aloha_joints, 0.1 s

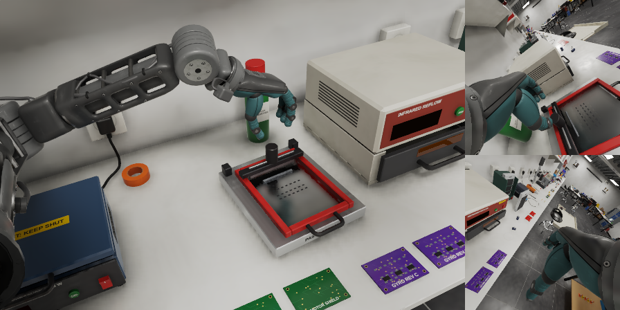R joints 115 9 -90 77 -101 85 -111, 586 64 1292, 0 0 -100, 100 0 0, 96, tips 15 -12 123, 21 106 124, 4 106 125, -13 107 122. L joints -24 68 34 121 59 -64 24, 485 472 1097, 16 1 -99, -98 -7 -16, 46, tips 15 -16 124, 21 -77 125, 4 -77 125, -12 -78 122. Torso joints 412. Camera 205 -77 1505, 26 75 -61, 92 -38 -8
[-0.426, 1.185, 0.594, 2.116, 1.025, -1.117, 0.418, 0.48, 0.015, -0.016, 0.124, 0.021, -0.077, 0.125, 0.004, -0.077, 0.125, -0.012, -0.078, 0.122, 2.003, 0.149, -1.577, 1.339, -1.768, 1.487, -1.943, 1.00, 0.015, -0.012, 0.123, 0.021, 0.106, 0.124, 0.004, 0.106, 0.125, -0.013, 0.107, 0.122, 0.412]

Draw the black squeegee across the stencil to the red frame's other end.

[-0.433, 1.176, 0.589, 2.119, 1.013, -1.110, 0.417, 0.48, 0.015, -0.016, 0.124, 0.021, -0.077, 0.125, 0.004, -0.078, 0.125, -0.012, -0.078, 0.122, 2.003, 0.150, -1.576, 1.339, -1.768, 1.487, -1.943, 1.00, 0.015, -0.012, 0.123, 0.021, 0.106, 0.124, 0.004, 0.106, 0.125, -0.013, 0.107, 0.122, 0.412]
